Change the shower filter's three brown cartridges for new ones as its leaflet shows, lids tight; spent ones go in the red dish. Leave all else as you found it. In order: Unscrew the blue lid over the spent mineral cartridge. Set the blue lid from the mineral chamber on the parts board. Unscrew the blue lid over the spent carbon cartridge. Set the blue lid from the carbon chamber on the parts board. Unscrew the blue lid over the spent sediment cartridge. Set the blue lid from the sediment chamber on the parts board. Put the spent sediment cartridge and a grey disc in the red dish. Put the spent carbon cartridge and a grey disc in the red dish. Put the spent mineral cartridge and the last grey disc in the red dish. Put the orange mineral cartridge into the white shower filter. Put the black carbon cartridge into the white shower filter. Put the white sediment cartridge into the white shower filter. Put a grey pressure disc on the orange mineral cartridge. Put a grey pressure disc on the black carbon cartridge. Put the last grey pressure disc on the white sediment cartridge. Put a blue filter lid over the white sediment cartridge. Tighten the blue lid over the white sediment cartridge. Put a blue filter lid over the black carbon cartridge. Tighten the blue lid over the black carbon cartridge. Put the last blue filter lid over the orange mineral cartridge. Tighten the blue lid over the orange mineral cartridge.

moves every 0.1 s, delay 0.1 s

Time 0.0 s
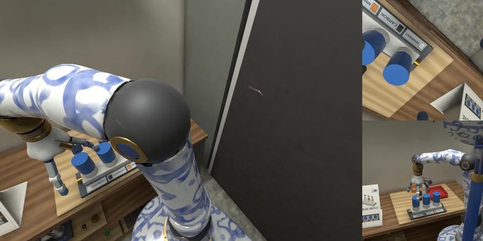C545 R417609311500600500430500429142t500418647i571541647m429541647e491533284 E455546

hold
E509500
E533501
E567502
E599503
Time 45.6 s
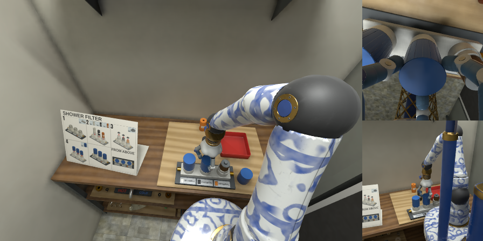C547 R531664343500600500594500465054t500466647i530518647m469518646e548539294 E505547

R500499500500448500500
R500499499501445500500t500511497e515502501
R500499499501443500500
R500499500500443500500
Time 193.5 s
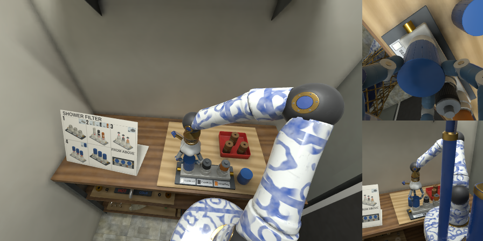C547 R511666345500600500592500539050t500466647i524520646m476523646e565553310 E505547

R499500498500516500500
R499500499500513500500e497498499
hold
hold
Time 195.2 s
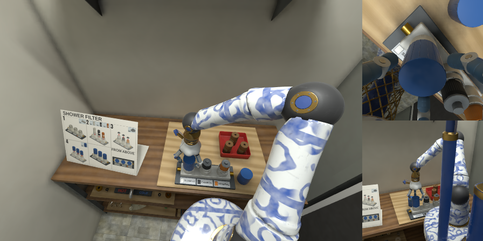C547 R510665345500600500597500523068t500458647i536521646m464521647e563552309 E505547

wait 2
R500493500
R500484500
R500474503
R500470507500497500500
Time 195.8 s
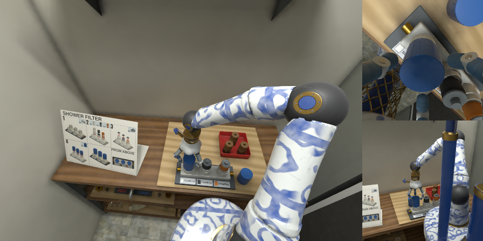C547 R510662345500600500597500523068t500458647i536521646m464521647e563551307 E505547

R500478512500483500500e511504500
R501490516500466500500t500499500i501500500m499500500e516516514
R502500521500455500500e517524522
R501505523500450500500e515529525
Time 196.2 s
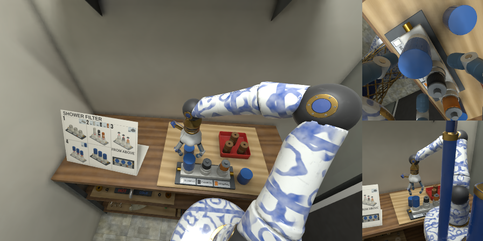C547 R511653349500600500588500548068t500458647i536521646m464521647e568552306 E504547

R500509525500447500500e513533527
R501512527501447500500e511534526
R501514526501447500500e508533523
R501516523501447500500e506532521
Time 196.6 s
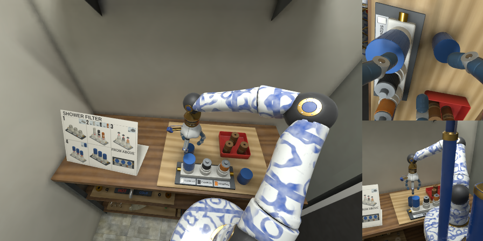C547 R511656360500600499529501596069t500457647i537521646m463521647e574566318 E505547

R501518520501447500500e505531518
R501519516501447500500e504529515
R500522512501447500500e503528513
R500523509501448500500e503526511
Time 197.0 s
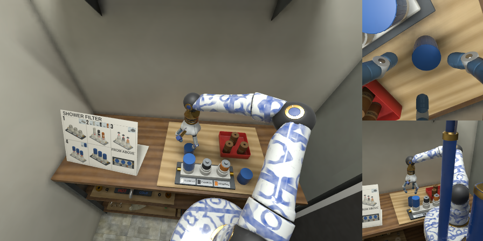C547 R512664369500600499450501587069t500457647i537521646m463521647e576580326 E505547

R500521505501456500500e503521508
R500517502501467500500e502515505
R500509500501482500500
hold
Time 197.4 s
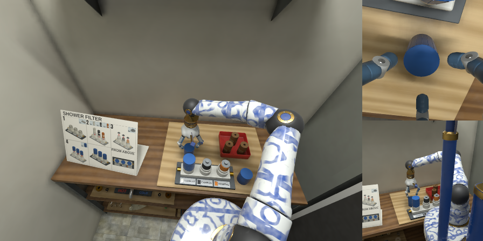C547 R512674372500600499406501535069t500457647i537521646m463521647e577590330 E505547

hold
hold
R500500500
R500502500
R500506501
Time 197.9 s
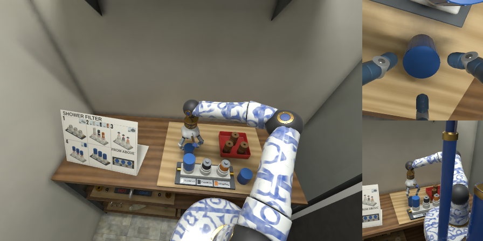C547 R512674372500600500406500534069t500457647i537521646m463521647e577590330 E505547

R501513501
R501519501
R500520500t500505500i496498500m505498500
R500515500e500510503
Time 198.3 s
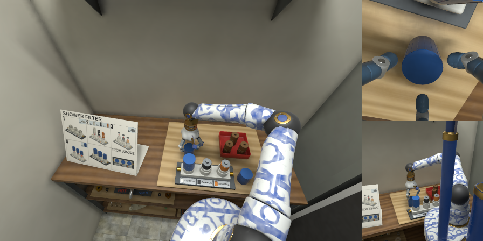C547 R512679372500600500406500534069t500457647i537521646m463521647e577592331 E505547

R501508500t500505500i496498500m505498500
R501503500t500505500i496497500m505497500
Rt500505500i496497500m504497500
Rt500505500i496497500m504497500
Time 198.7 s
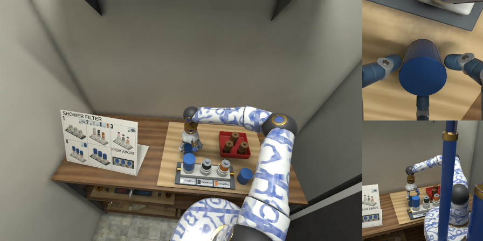C547 R512684373500600500406500534056t500464647i532518646m469518647e577595332 E505547

R500500500t500501500i496498500m501499500
Rt500504499i496498499m505497499
Rt500510497i489494496m512493496
R500496500t500515495i483490494m519489493
R500489500t500515495i482490493m519489492
R500477499
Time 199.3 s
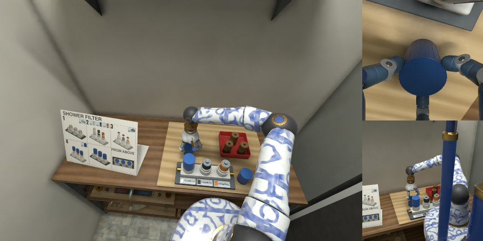C547 R512683372500600500406500534051t500467647i529517646m471517647e577595332 E505547

R501462498e504482492
R503453496500496500500e506479489
R506451491500488500500m517489493e509477485
R510452485500475500500e514480482
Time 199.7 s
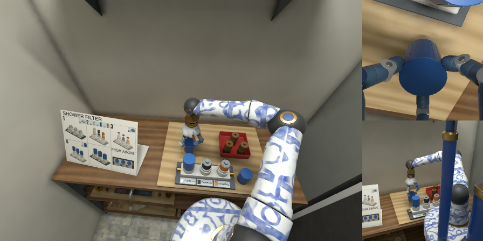C547 R513666371500600501404500529050t500467646i529517646m472517646e580584326 E505547

R514455480500460500500e520487481
R518458475499449500500e523492480
R520460472499446500500e524495479
R520460470500446500500e524499479
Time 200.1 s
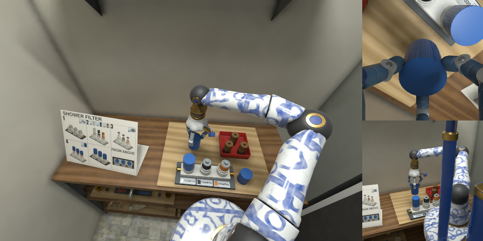C547 R518649363500600501403500478050t500467646i529517646m472516646e587580320 E505547

R520461470500446500500e522502480
R519467472499446499500e519507485
R517475475499446499500e516507487
R514489480499446499500e515506488
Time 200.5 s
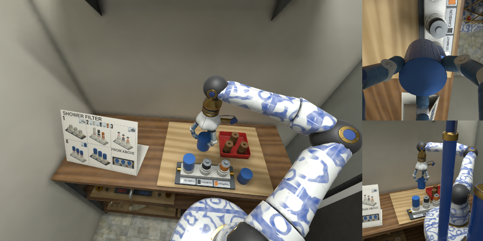C547 R527632351500600501449501414050t500467646i529517646m472516646e597581311 E505547

R511506484500446500500e511506490
R507522490500448500500e511515496
R503535495499450500500
R500536499499458500500
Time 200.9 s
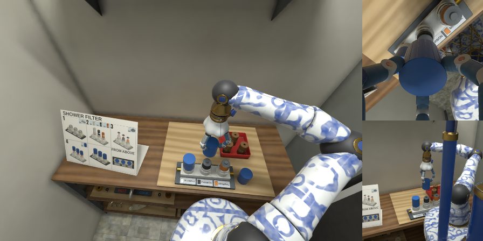C546 R532634344500600501527501404050t500467646i529517646m472516646e603585307 E504547

R500526499500472500500
R500514499501485500500
R500505499501494500500
R500501500
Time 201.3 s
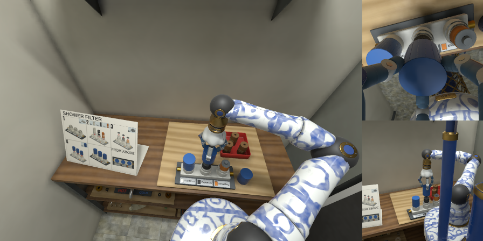C547 R532646343500600500567500426050t500467646i529517646m472516646e605595310 E505547

R500500500500500500500
hold
R500501500
R500504499
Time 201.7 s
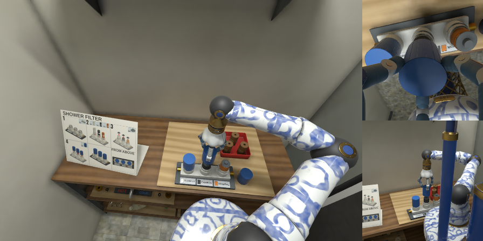C547 R532646343500600500568500427050t500467646i529517646m472516646e605596310 E505547

R500510499
R500516499e501511502
R500516499i483489494m518490493
R500512500
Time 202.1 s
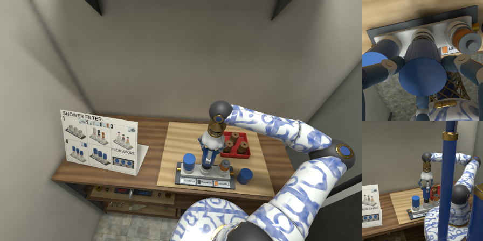C547 R532652343500600500568500427050t500467646i529517646m472516646e605598310 E505547

R500507500
hold
hold
hold
R500507499
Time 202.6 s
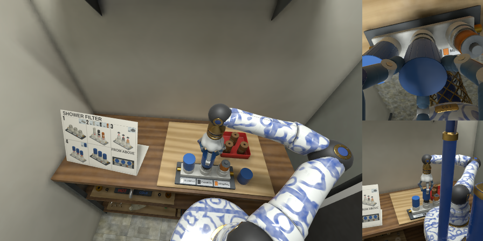C547 R532654343500600500568500427050t500467646i530516646m472517646e606600310 E505547

R500514499
R500516499
R499516500
R500515500e501509501
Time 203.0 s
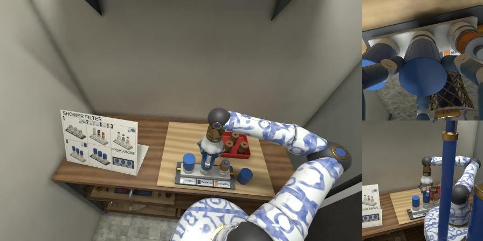C547 R532659342500600500568500427050t500467646i530516646m472517646e606602310 E505547

R500511500e501509501
R500505500
hold
hold
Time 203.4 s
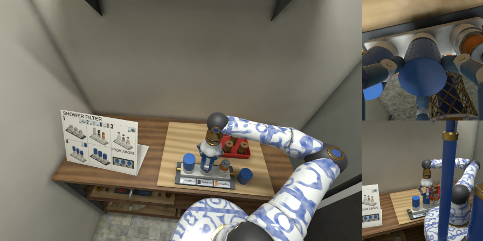C546 R532664343500600500568500427050t500467646i529516646m472517646e606605311 E505547

R501502500500515500500t500513496i484492495m515490494
R501502500500531500500t500512496i485492495m514490494e501496498
R501503500499544500500i486493496m513491495
R501503500499553500500t500511497i487493496e500491498
